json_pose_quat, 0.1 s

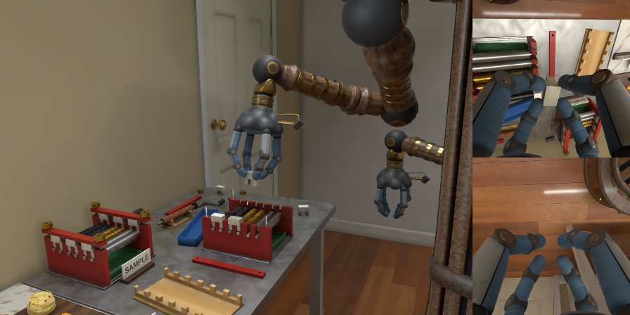R 421 -358 725, 0 -1 -100, 32 95 0, 31, tips 0 -25 178, 26 0 179, 0 26 178, -26 0 179. L 385 332 1016, -10 28 -95, -95 26 18, 39, tips 0 29 179, 25 0 177, 0 -29 179, -24 0 176. Base. Camera -462 944 1309, 81 -54 -23, -56 -83 -3
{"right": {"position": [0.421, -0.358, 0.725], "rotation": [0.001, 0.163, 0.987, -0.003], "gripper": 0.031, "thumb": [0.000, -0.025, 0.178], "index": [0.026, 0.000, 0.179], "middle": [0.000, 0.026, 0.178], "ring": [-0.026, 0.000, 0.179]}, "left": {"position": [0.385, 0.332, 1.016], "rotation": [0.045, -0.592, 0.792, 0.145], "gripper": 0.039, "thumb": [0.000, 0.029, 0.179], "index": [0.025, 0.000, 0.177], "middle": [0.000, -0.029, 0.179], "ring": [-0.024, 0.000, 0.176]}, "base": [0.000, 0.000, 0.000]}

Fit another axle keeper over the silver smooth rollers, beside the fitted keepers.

{"right": {"thumb": [0.000, -0.026, 0.178], "index": [0.027, 0.000, 0.179], "middle": [0.000, 0.025, 0.178]}, "left": {"position": [0.384, 0.330, 0.979], "rotation": [0.042, -0.592, 0.792, 0.143], "gripper": 0.024, "thumb": [0.000, 0.026, 0.178], "index": [0.024, 0.000, 0.176], "middle": [0.000, -0.023, 0.177], "ring": [-0.023, -0.001, 0.175]}}
